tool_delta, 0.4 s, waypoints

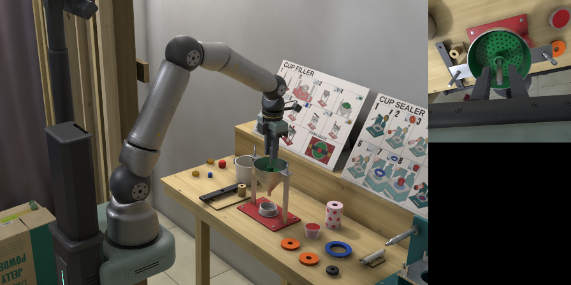R 184 845 1802, 0 100 0, 48 0 -88, 26. Camera 1075, 0 41 91, 100 0 0

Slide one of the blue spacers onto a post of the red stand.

R500500496500500500501
